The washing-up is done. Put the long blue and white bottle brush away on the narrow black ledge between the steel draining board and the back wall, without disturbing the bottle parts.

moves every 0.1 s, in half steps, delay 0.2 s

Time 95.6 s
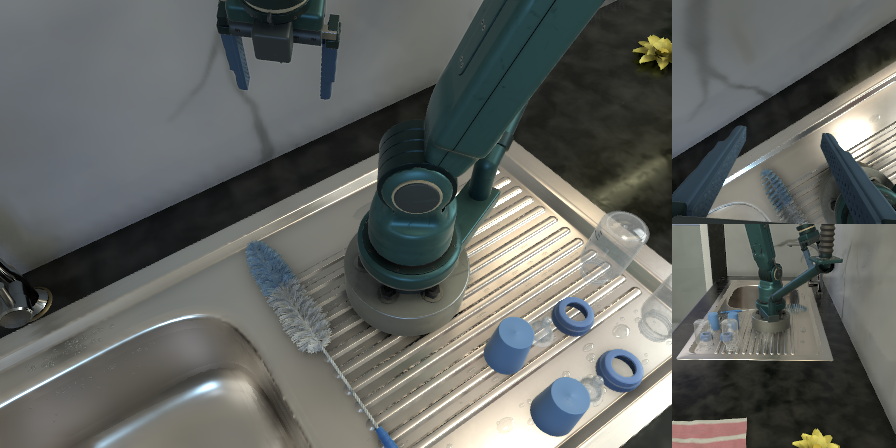C552 R480586366490592537599513492080

hold
R501502497499508498500
R502508492497518499496
R504516483494536499500
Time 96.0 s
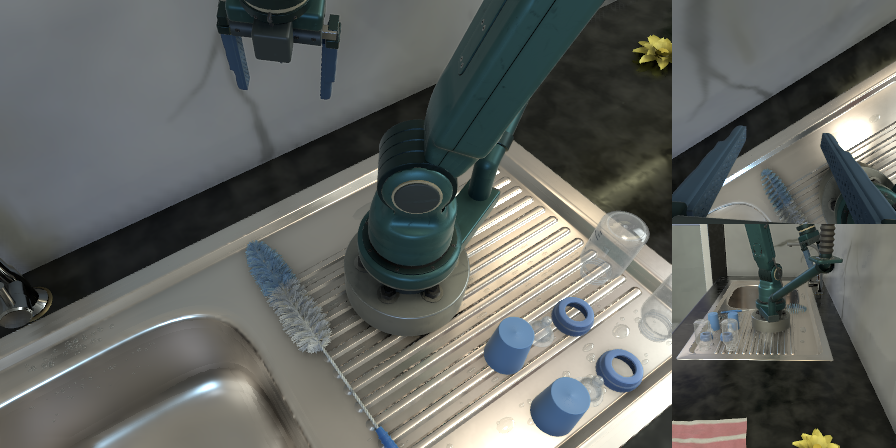C552 R480586366491593537599513491080

R506522475491552496500
R507528467488570496500
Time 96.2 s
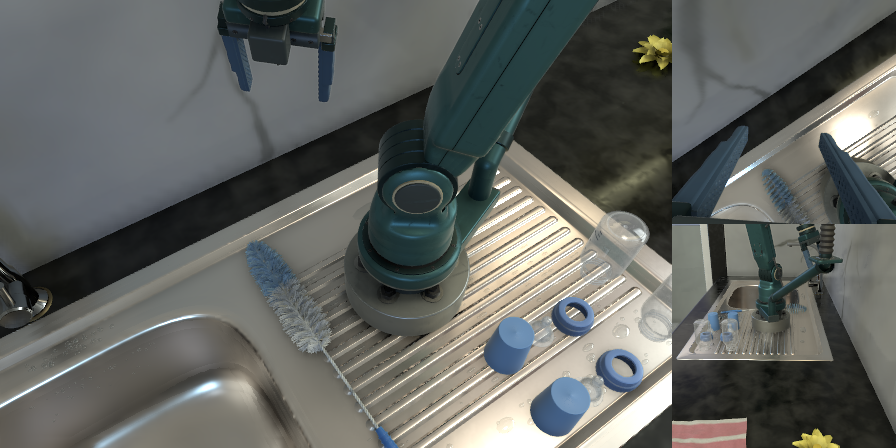C552 R480587365494593536598513483076

R508532460485582495497
R507534455485588495500
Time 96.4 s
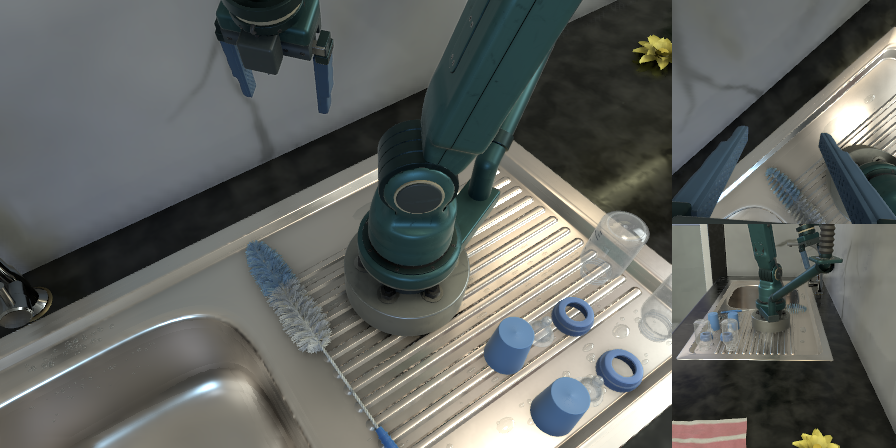C552 R481590362501594534593511466076

R507534451483590496500
R506534449483592496500
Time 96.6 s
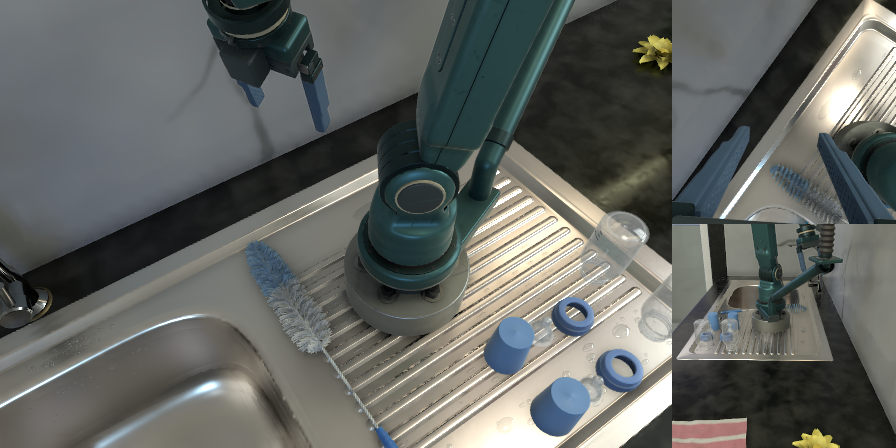C552 R481592359510595528582508444073

R505534447483594496496
R505534447482594495500
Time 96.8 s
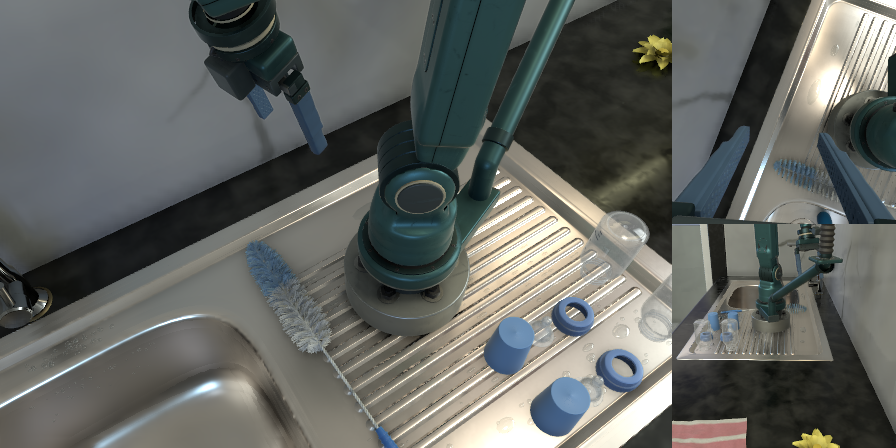C552 R482595355518596520565504424073

R502534447482592495500
R501534445482592495500
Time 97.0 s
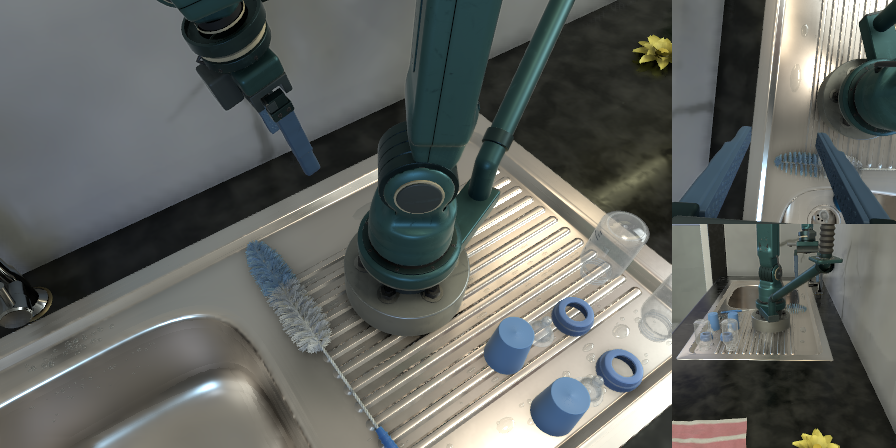C552 R482598350523597510542499409069

R499536446485592495497
R499536446485592495500
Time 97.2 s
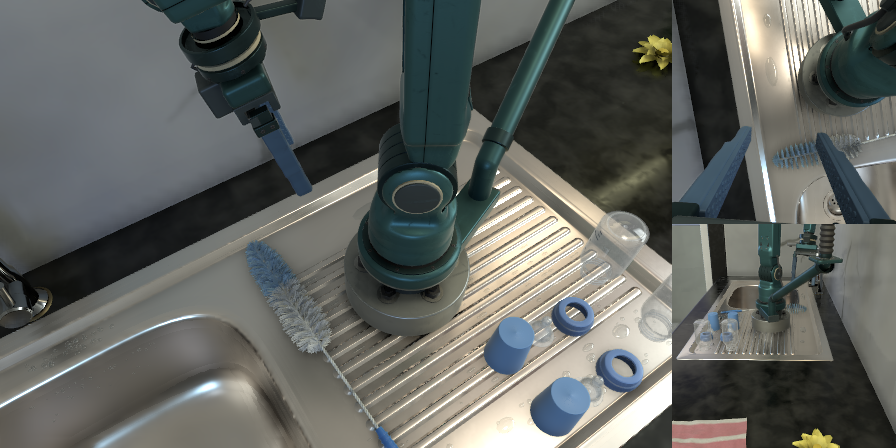C552 R482601346526597499518494402069

R497538447485592495500
R496540448482592495500
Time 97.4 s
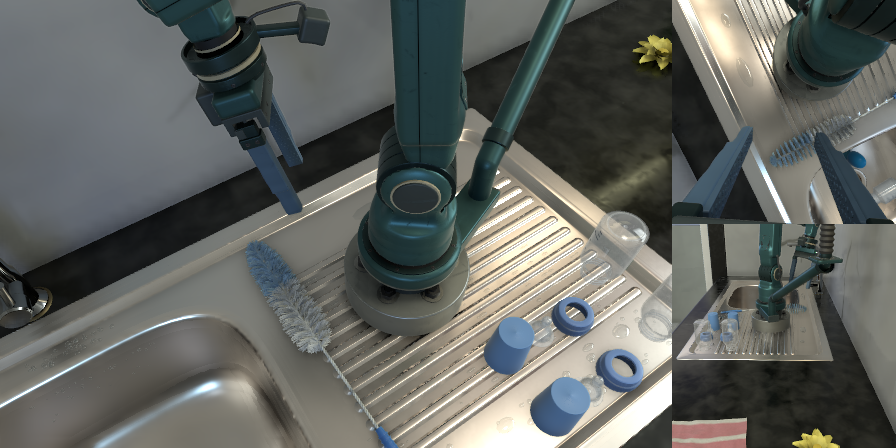C552 R482604341525596488491490401066

R494542449482592495496
R494542454485588495500
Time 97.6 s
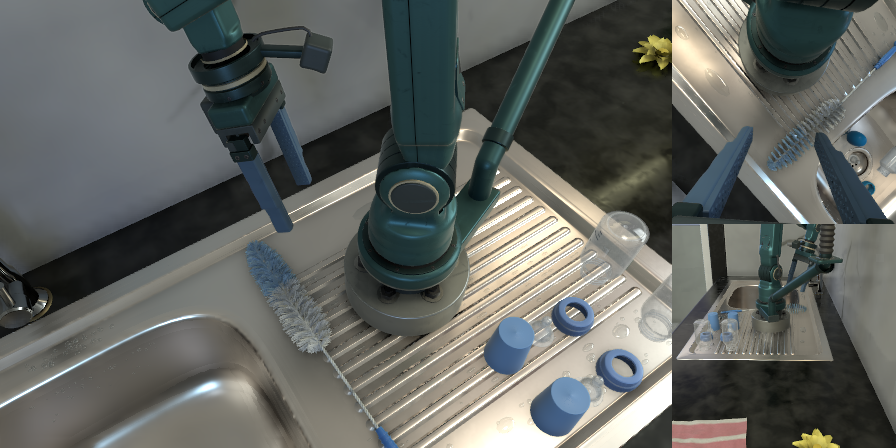C552 R482607337522595477466486407066

R496542460485580495500
R496538467488566496500
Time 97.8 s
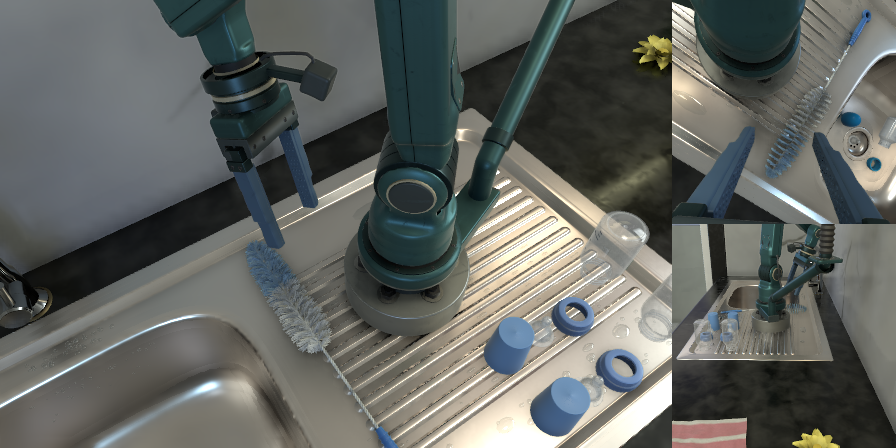C552 R481611333516593468443482420062

R497532476491552496500
R498522485494534499500
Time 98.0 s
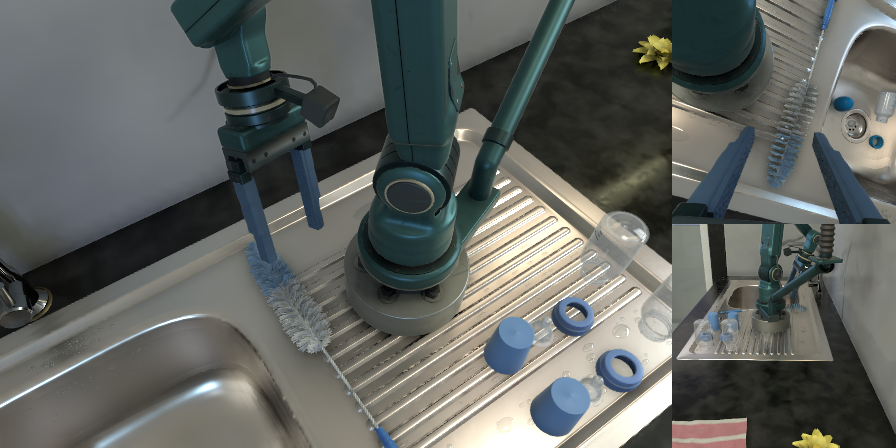C552 R481614330510592461427480434062

hold
hold
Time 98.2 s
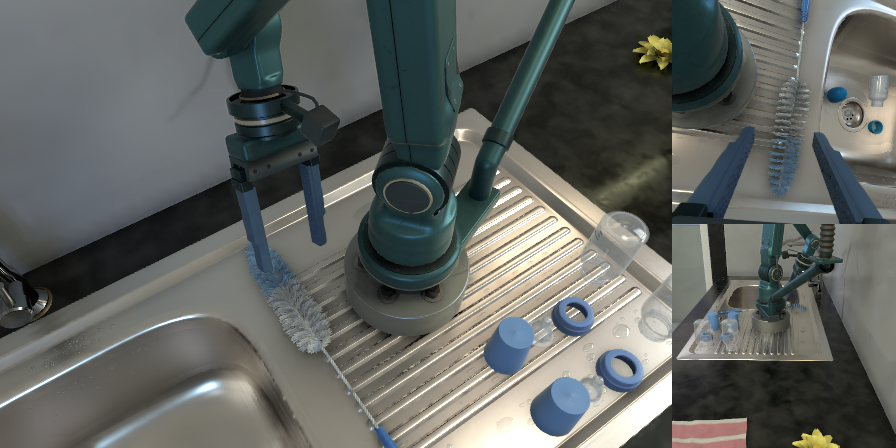C552 R481616328506591459420480444062

R500500500500502500500
hold
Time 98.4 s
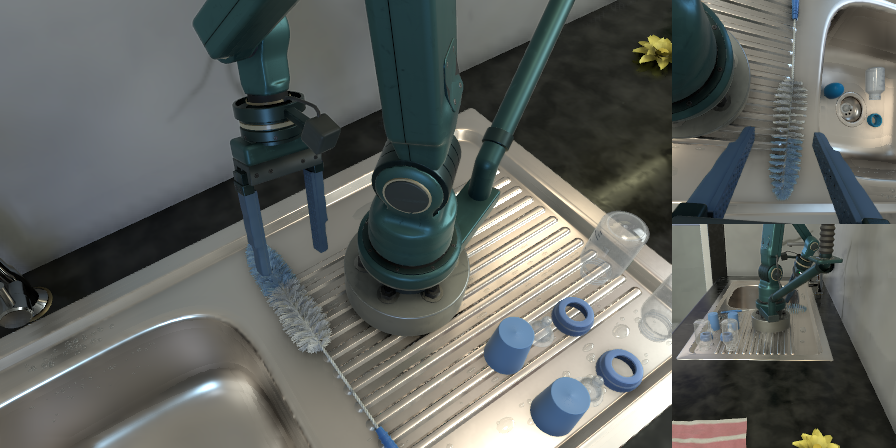C552 R481617328504591458418479447062

hold
R495516489
R493534478
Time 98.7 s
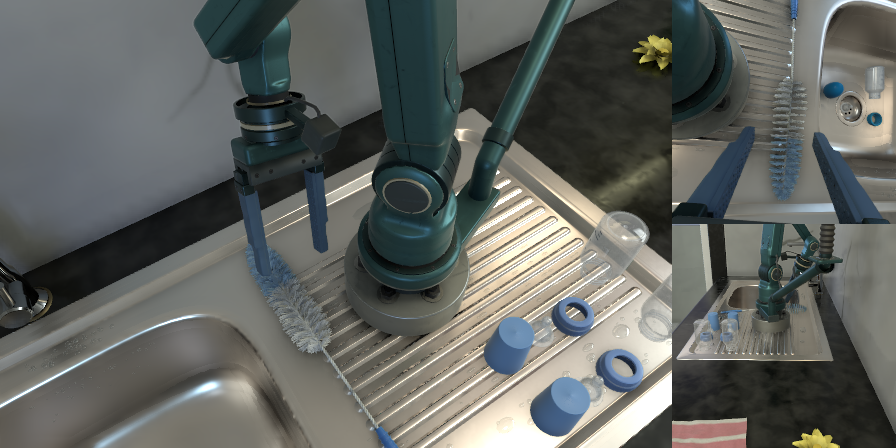C552 R481617328504591458418479447062

R494554468
R496564464
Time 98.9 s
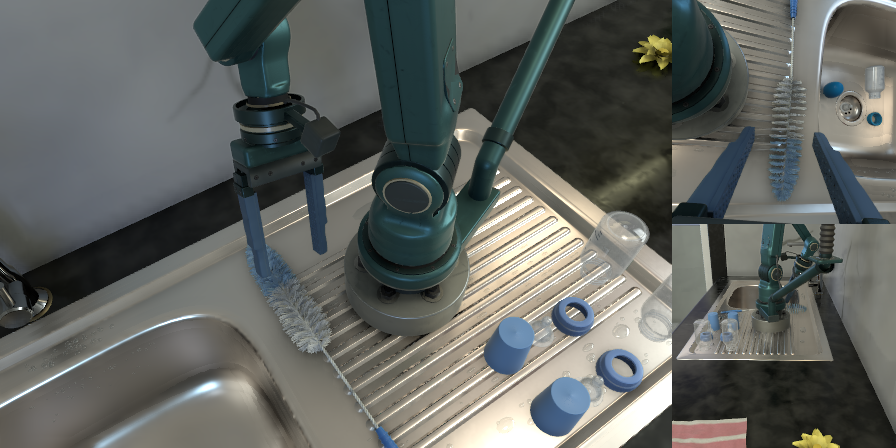C552 R480619327504591458418479447062

R499564468
R502556473
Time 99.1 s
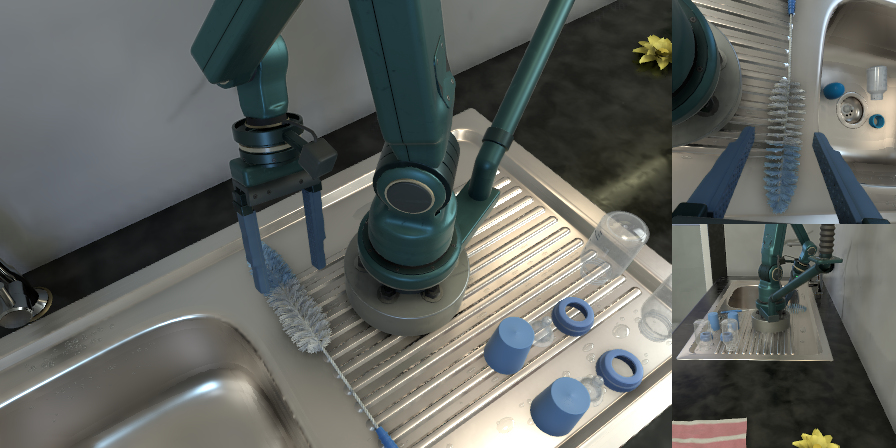C552 R479624324504591458418479447062

R503542482
R502526489500500500487
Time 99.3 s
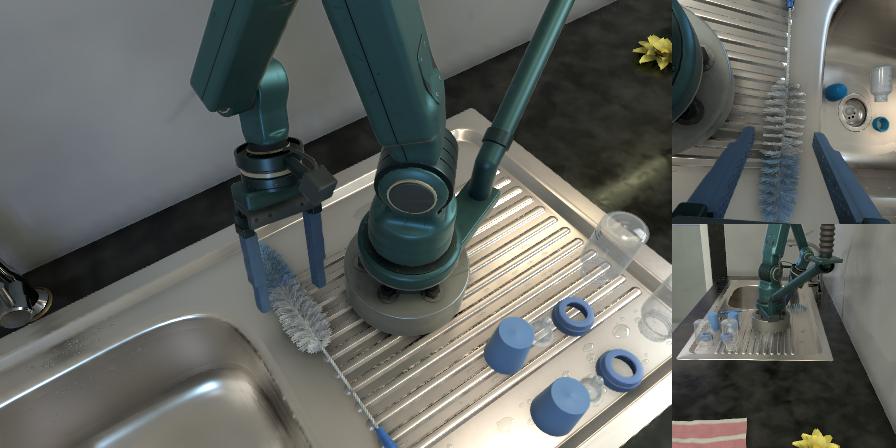C552 R479629321505591458418479447062

R501514494
R501508497
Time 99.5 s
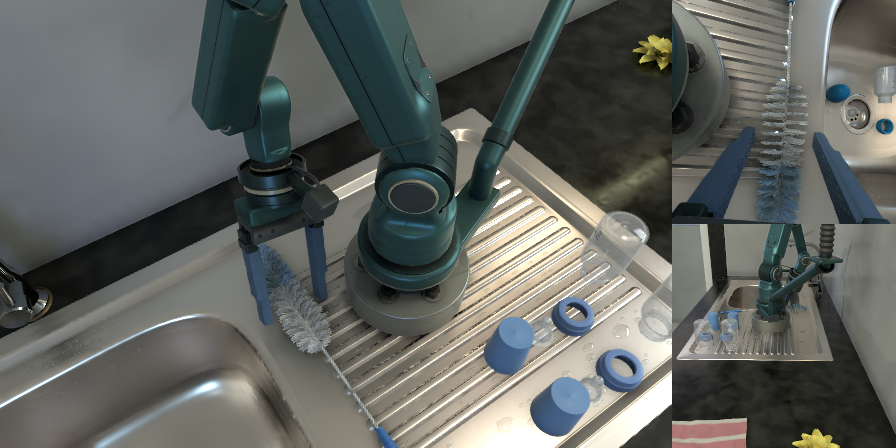C552 R480632320504591458418479447049

hold
hold
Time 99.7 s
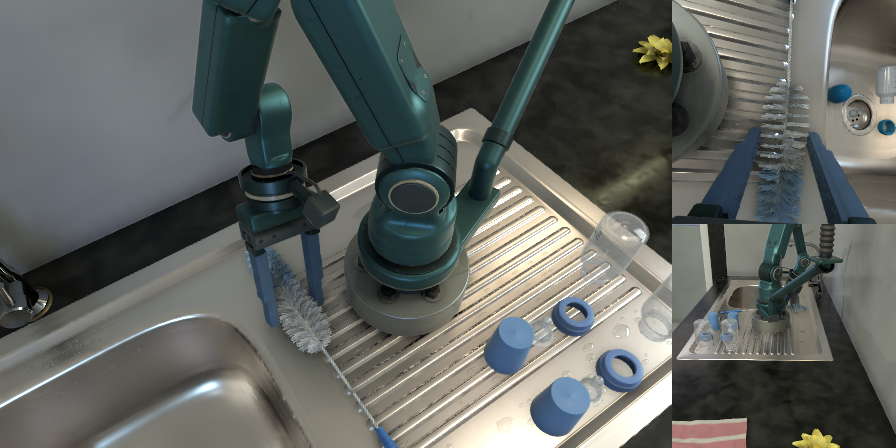C552 R480633320505591458418479447049

hold
R500500500500500500460
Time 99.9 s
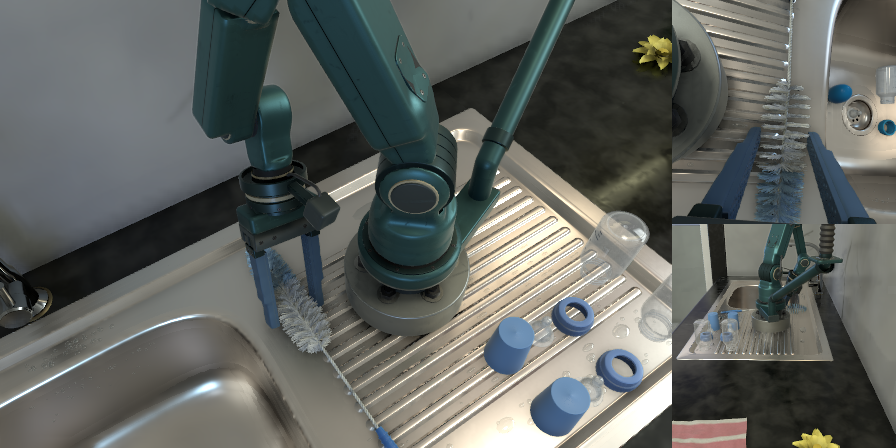C552 R480633320505591458418479447049

R500500500500500500460
R500500500500500500460
hold
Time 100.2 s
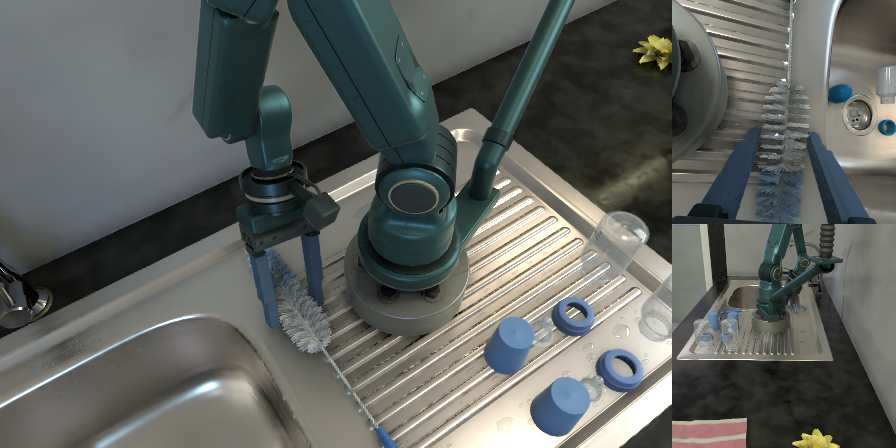C552 R480633320505591458418479447025

hold
hold
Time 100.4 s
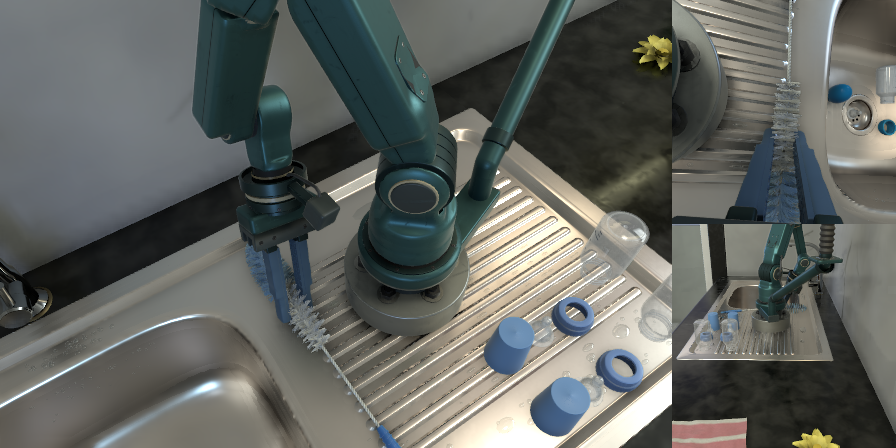C552 R480633320505591458418479447018

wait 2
R498484501500502500500
R498468504501504502500
R490448511501514502500
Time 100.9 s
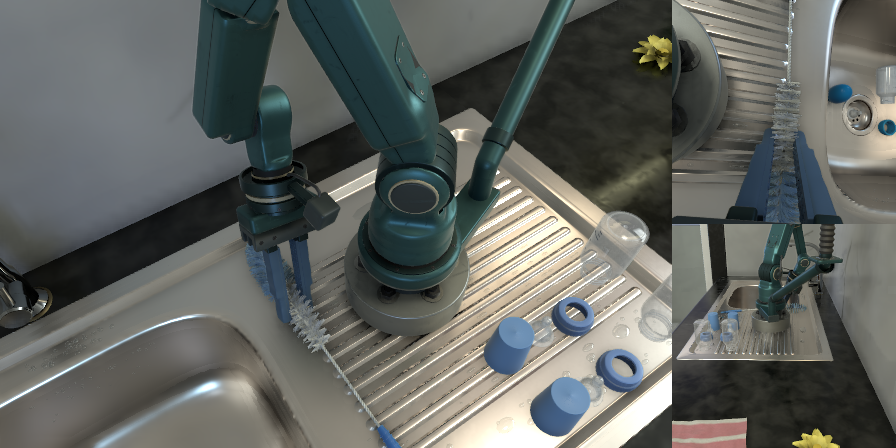C552 R480633320505591458418479447018

R485438521499528503500
R476436537500544504500
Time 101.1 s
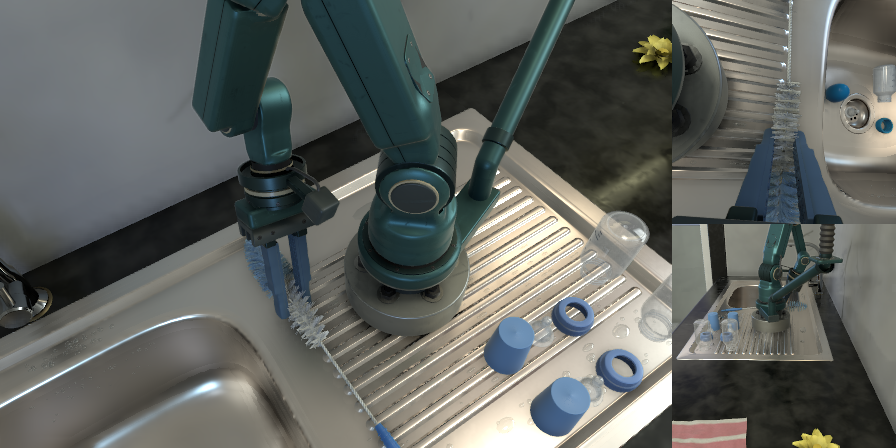C552 R479629320503591458417479449018

R469442553500558504500
R468454565502566506500
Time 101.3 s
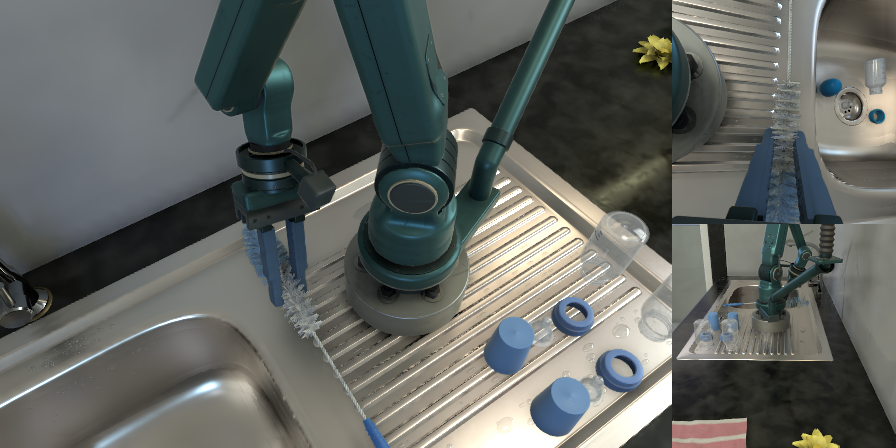C552 R478623323497591458412478458018

R469466574502568506500
R474478583502568506500
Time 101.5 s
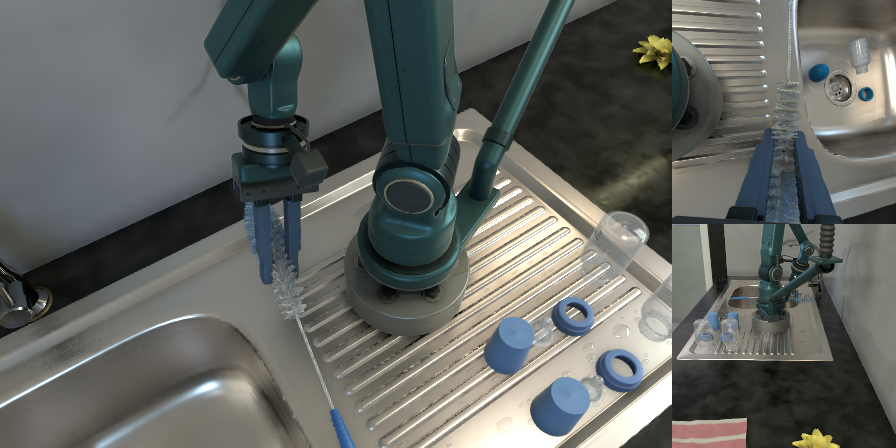C552 R475619328488591460406477475018

R479484589502568506500
R487490596502570506500
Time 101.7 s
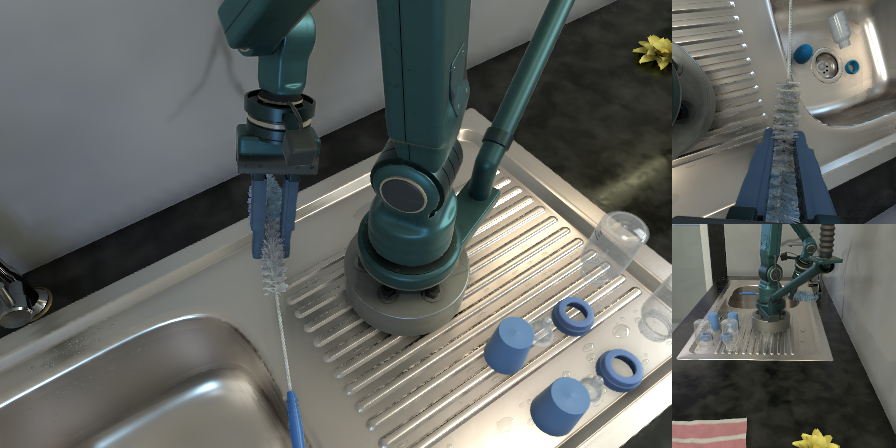C552 R472617334479590463403475493018

R495494600503570505500
R505498606503568505500
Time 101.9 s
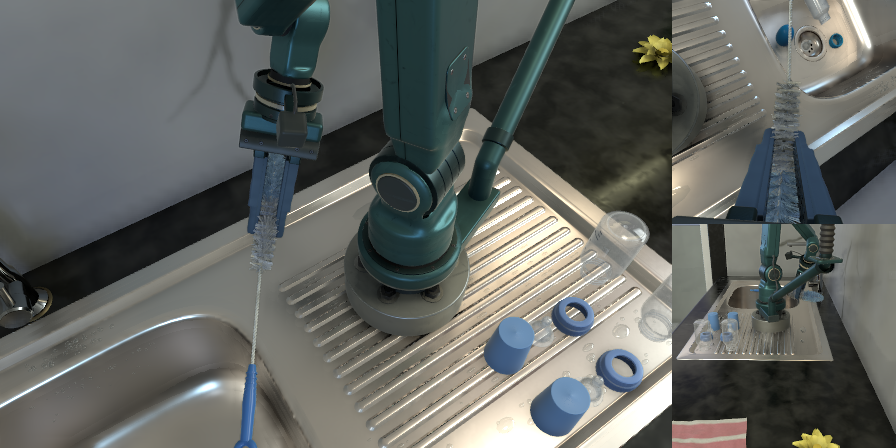C552 R471616342470590468404473512018

R515502609503568505500
R527504610503566505500
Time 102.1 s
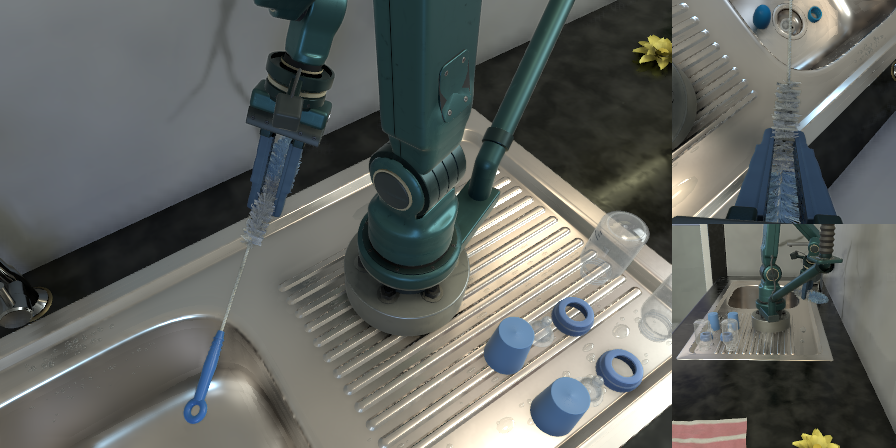C552 R471615350463590475409472531018

R537508611503564505500
R551512610503562505500
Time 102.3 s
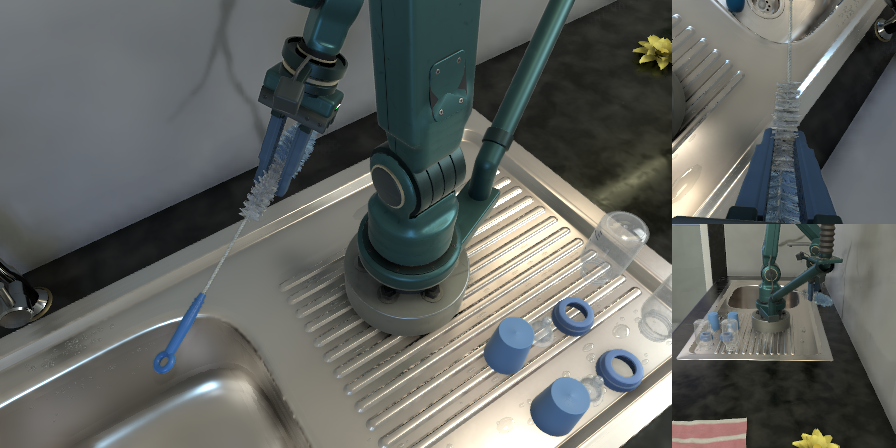C552 R473616359458589483417470547018

R559516607502560506500
R563520595502552503500
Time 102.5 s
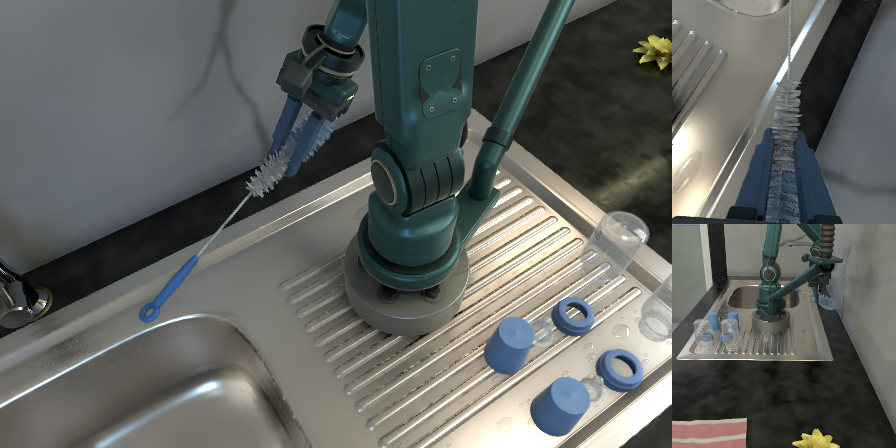C552 R477616368454588492428468561018

R560524583502544503500
R547526563501532502500
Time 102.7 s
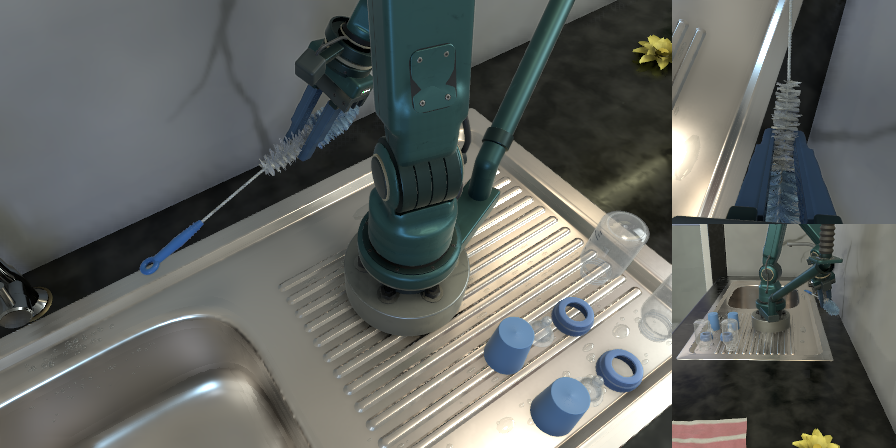C552 R482618377452588499439467572018

R533526545501520502500
R517518527
